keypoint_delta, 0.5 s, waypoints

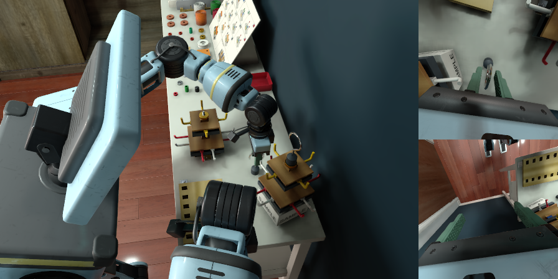R 13 655 266, 0 100 0, -13 0 99, 110. L 120 908 721, 0 100 -1, -13 1 99, 28. Base. Camera 1837, -3 75 66, 100 3 0

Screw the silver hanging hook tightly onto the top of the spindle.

R500500500 L500521499502500501502500501 B500500500
